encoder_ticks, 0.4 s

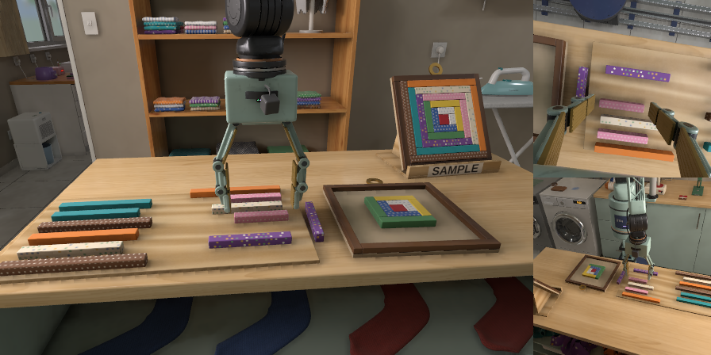R joints -24 47 108 0 26 23, 712 301 60, 0 0 -100, -1 100 0, 120. Torso joints 222. Base. Camera 105 340 371, 91 -7 -40, -8 -100 0
1777,2579,3275,2047,2340,2313,120,222,0,0,2048

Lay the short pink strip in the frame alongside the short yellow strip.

1777,2597,3275,2050,2322,2310,120,222,0,0,2048
